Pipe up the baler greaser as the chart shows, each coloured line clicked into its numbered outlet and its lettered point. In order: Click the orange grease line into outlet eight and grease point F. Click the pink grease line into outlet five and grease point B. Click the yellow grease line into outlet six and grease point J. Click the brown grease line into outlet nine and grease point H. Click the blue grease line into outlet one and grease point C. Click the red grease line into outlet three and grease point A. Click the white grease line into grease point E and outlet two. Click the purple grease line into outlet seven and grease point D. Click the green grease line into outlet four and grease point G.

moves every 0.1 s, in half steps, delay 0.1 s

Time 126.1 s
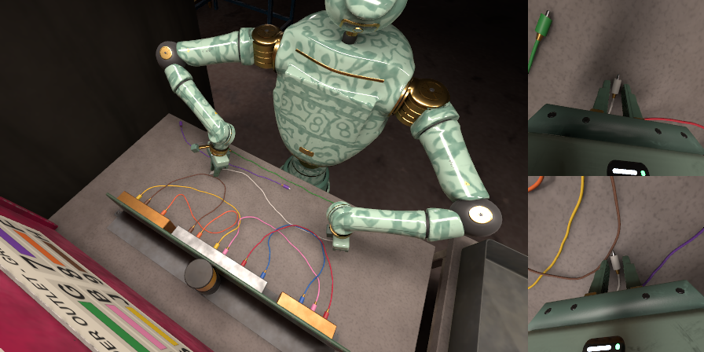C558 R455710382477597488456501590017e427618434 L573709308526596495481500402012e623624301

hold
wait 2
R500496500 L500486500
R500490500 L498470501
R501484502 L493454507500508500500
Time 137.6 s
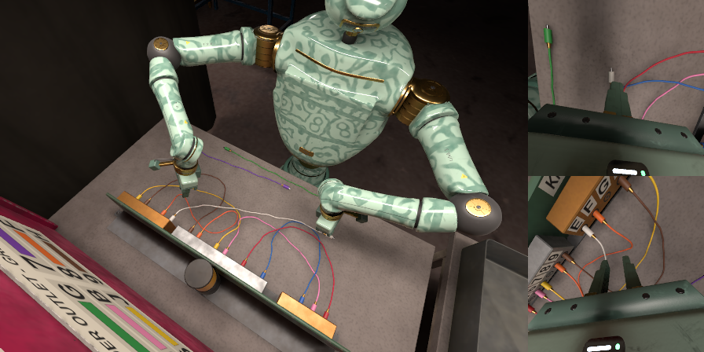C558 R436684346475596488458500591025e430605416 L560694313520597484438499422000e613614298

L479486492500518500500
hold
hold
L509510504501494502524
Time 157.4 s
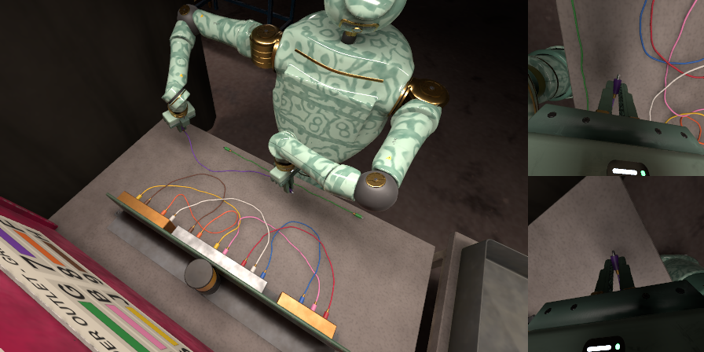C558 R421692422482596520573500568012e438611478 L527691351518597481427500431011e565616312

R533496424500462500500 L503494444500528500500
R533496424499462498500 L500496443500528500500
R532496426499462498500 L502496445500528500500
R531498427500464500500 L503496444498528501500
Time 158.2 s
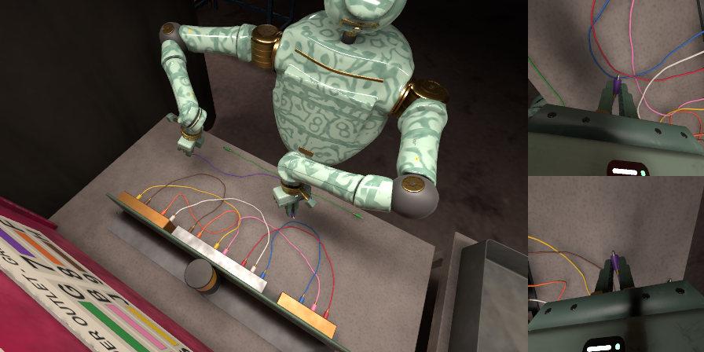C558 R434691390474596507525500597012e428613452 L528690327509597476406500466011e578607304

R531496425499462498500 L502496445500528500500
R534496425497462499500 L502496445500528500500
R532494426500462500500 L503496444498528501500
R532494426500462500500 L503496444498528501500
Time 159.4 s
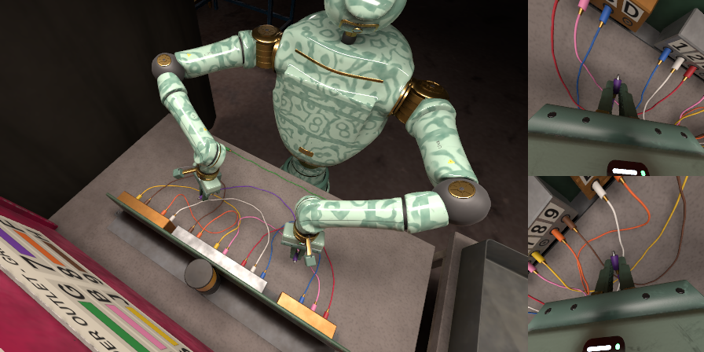C558 R453690342478597486445499583012e431613410 L529688291493597475404500527011e597602299

R532496426498462501500 L502504445500528500500
R532498426498462501500 L500508446500526500500
R531504427500464500500 L499518452498522501500
R527514429499466498500 L497528457498518501500
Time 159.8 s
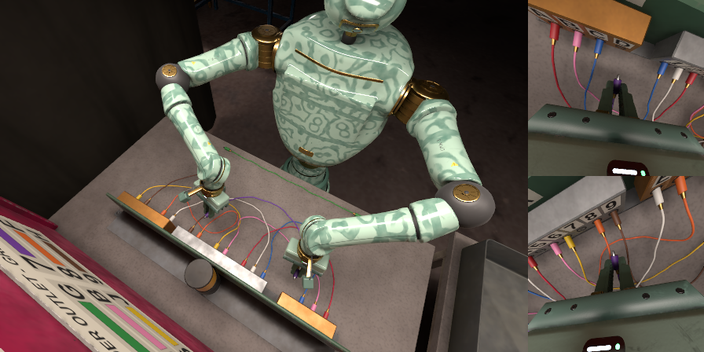C558 R459689326482596480424499565012e437613398 L529689279488597477411500545011e600603299

R517532443499474498500 L496534470500512500500
R507544458498484501500 L495534484500504500500
R500540477 L496526493
R498530489 L498516497
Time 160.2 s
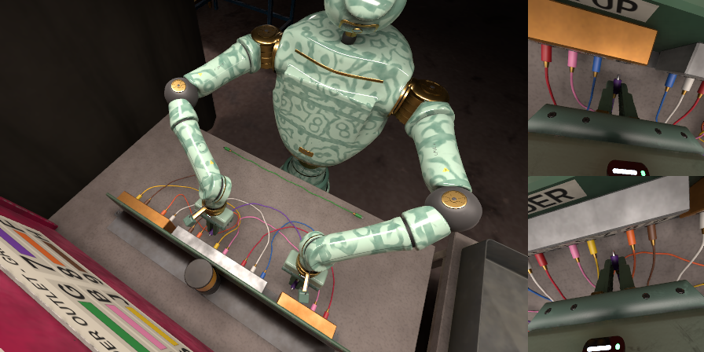C558 R462697314486596478414499551012e444618389 L528696273487597478414500551011e598609299

R499516498499500498500 L498508501
R498506501
L500498500
hold
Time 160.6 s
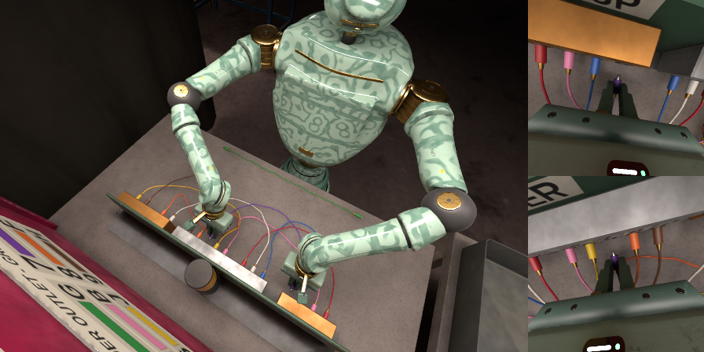C558 R461700313486596477414500551012e445621388 L527698273487597478414500551011e597610299

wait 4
R501498502
hold
hold
R495498496502500499500 L497498495
R493496488503500498500 L494496490502500499500
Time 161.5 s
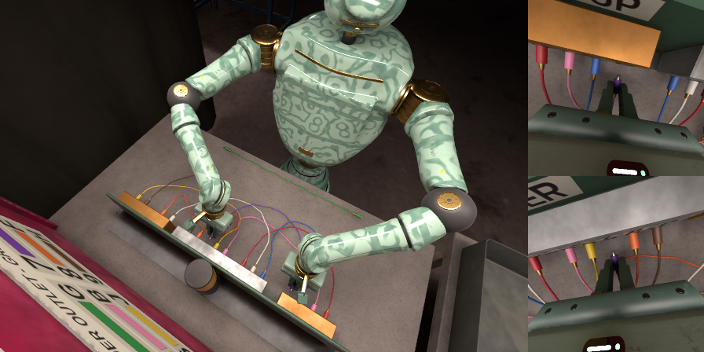C558 R462700313486596477414500551012e445620388 L528698273487597478414500551011e597610299

R491496485 L492496486
R491496485 L491498485
R491498485 L491498485
R491498485 L492498486
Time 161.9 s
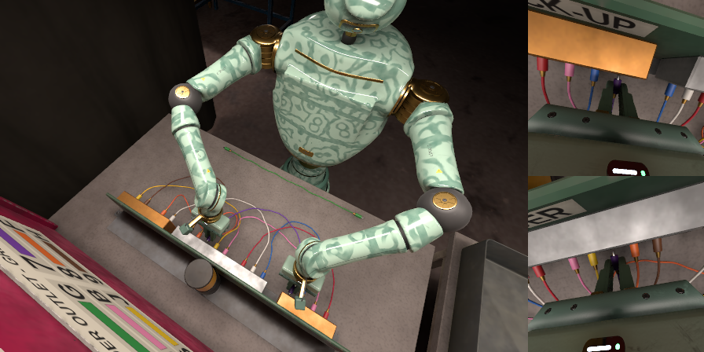C558 R459699310487597479414500551012e446621386 L526697270487597479414500551011e595611299

R494500490 L495500491
R497498495
hold
hold
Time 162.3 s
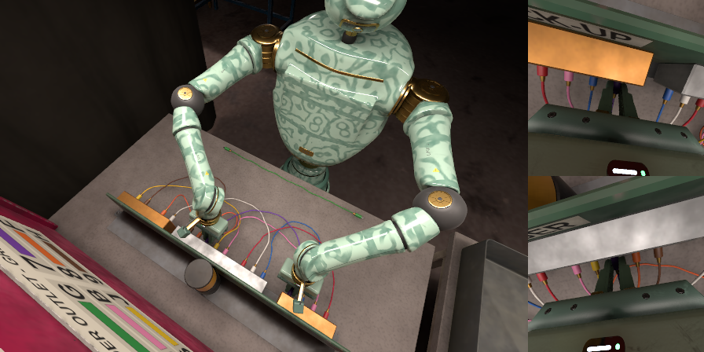C558 R459699309488597479414500551012e448621385 L525697269488597479414500551011e594612300

R494498490497500502500 L493500488497500502500
R490498483495500503500 L489500481495500503500
R487500480495500503500 L487500480493500504500
R486500478495500503500 L487500480
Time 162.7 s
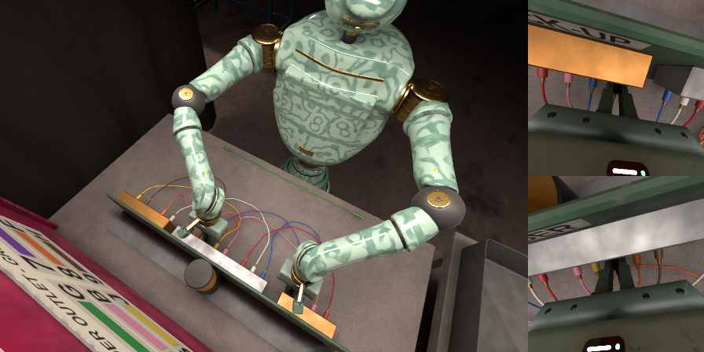C558 R458699308487597479414500551012e448621385 L525697268487597478414500551011e593612300

R489498481495500503500 L490500483
R492498486
R494500494497500502500 L495500491498500501500
R498500501500500500500 L499498498500500500500
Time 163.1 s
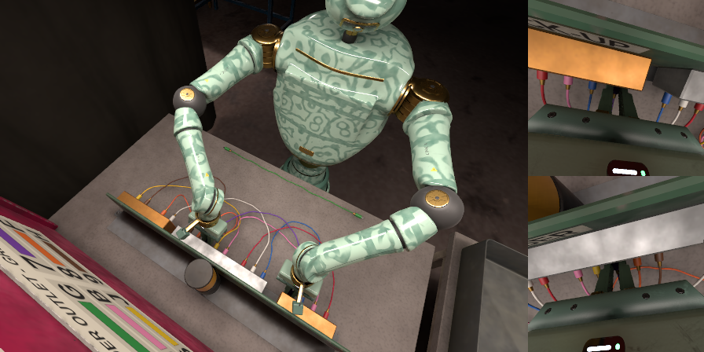C558 R458699307486597478414499551012e449621384 L524697267487597478414500550011e593613300

R499500503 L501498502
R500500504502500499500 L502498503500500500500
R500500504
R500500504500500500500
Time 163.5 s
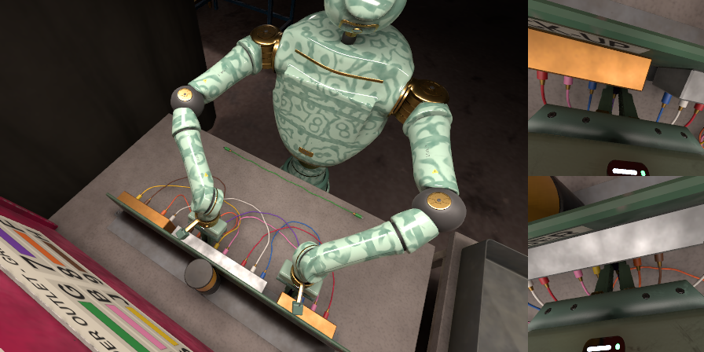C558 R458699307487597479414500551012e448621385 L524697267487597478414500550011e593612300

hold
hold
R500500504502500499512 L502500503502500499513
hold
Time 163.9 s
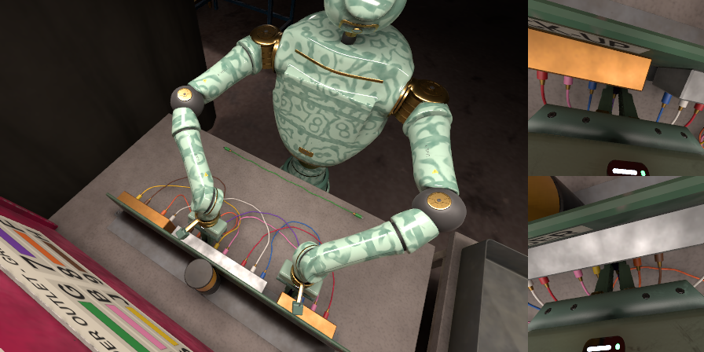C558 R458699307487597478414500551014e448621385 L524697267487597478414500550011e593612300

L501498502
hold
hold
hold
R503486505 L502486503
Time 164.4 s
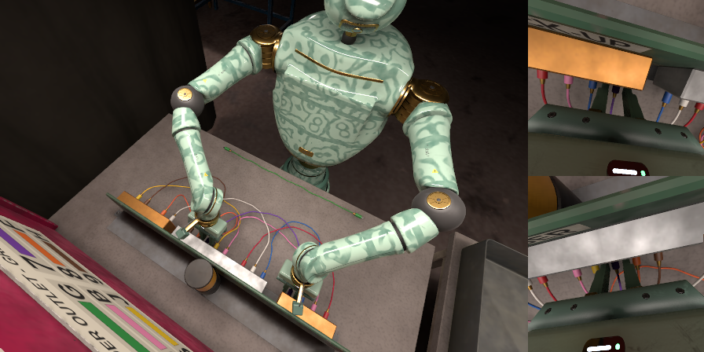C558 R458699308488597479414500551024e448621385 L525697267488597479414500550024e593612300

R505470509500502500500 L505470509
R506456522498510501500 L517456516500492500500
R509452534500518500500 L529452524500480500500
R510460548500528500500 L540460532500470500500
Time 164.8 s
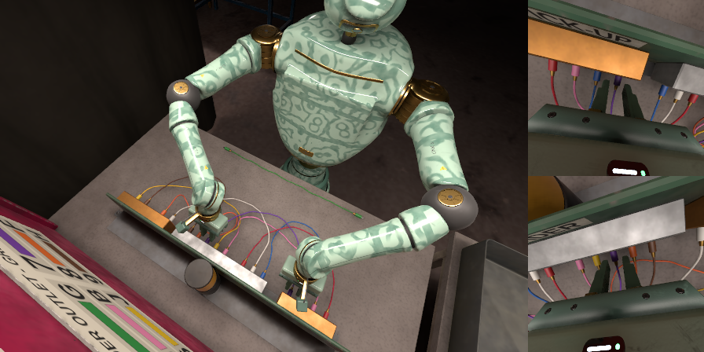C558 R459693311486597479416500555024e446617387 L527691270488597478412500547024e596608299

R511474556500536500500 L551476534500466500500
R510490562500538500500 L559490534500462500500
R509498565500538500500 L560498536500460500500
R507502566500540500500 L560502536500460500500
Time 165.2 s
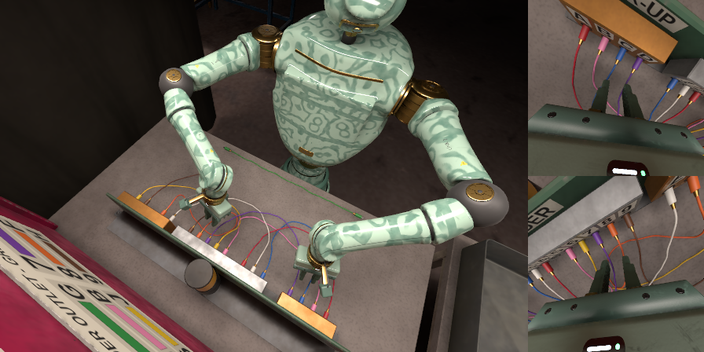C558 R461688323482597483433500574024e441613392 L538686277494597475403499523024e605602298

R507504566500540500500e483506527 L561504535502462499500
R509504565502538499500e485508526 L561502535502462499500
R509504565502538499500e488506522 L560502536499462498500
R509504565501538502500e488504522 L560504536499462498500
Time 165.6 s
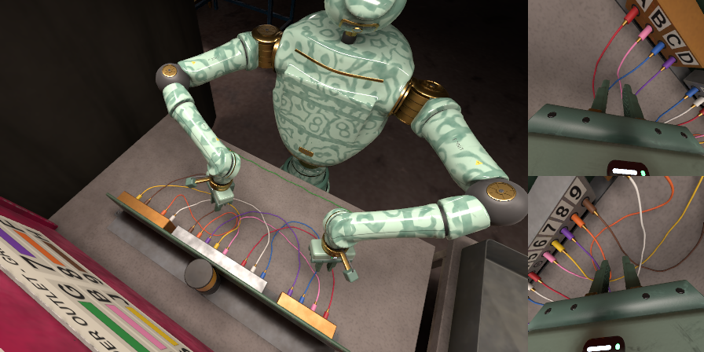C558 R463689336478597488456501590024e437613398 L551687284501597475400499494024e614600299

R509504565501538502500 L561504535500460500500
R509504565500538500500 L559502534500460500500
R509504565500540500500 L560502536502462499500
R509504565502540499500 L560502536502462499500
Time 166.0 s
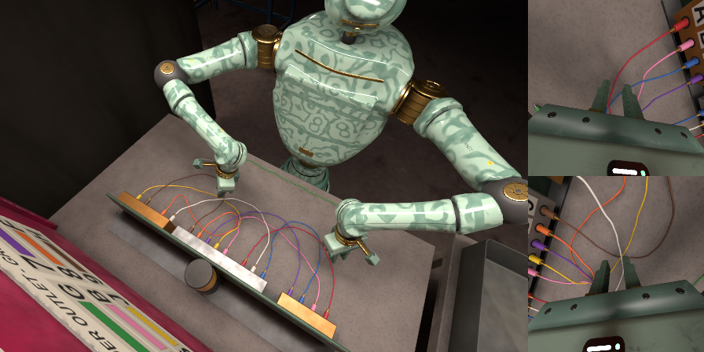C558 R466690352474597496487501599024e434615405 L565688292509597476407499463024e624601300

R509504565502538499500 L560504536499462498500
R508502563500538500500 L560504536499460498500
R508502563500538500500 L560502536502460499500
R509504565500538500500 L560502533502462499500
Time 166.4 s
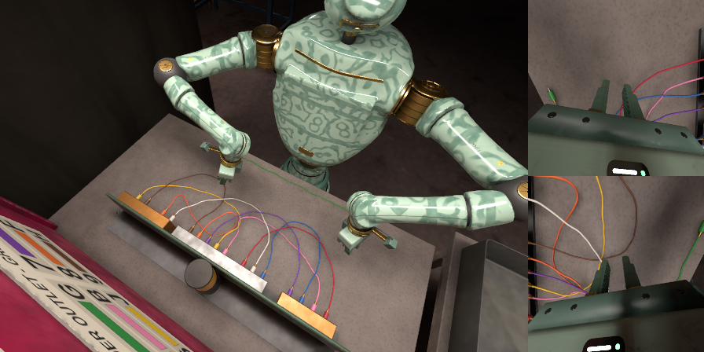C558 R468690364474597502512501599024e432616409 L576689298515597479420499441024e631602301

R509504565500538500500 L560504533500462500500
R509504565502538499500 L560504536499462498500
R509504565502538499500 L560504536501462497500
R509504565500538500500 L557502535500464500500
